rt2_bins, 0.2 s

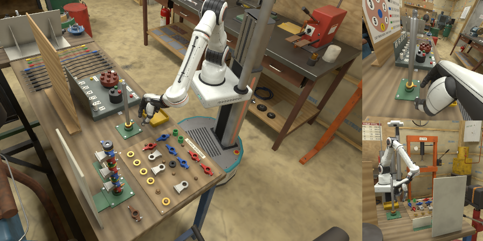R 567 231 99, 41 1 -91, 3 -100 0, 22, tips 22 35 176, 22 95 178, 9 62 104, -14 57 93, -30 56 84. Base. Camera 755 1105 983, -30 -64 -71, -93 35 8

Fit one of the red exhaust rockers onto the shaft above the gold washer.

0 124 141 125 127 128 112 209 128 124 130 128 133 129 128 128 129 128 128 128 128 128 129 128 128 128
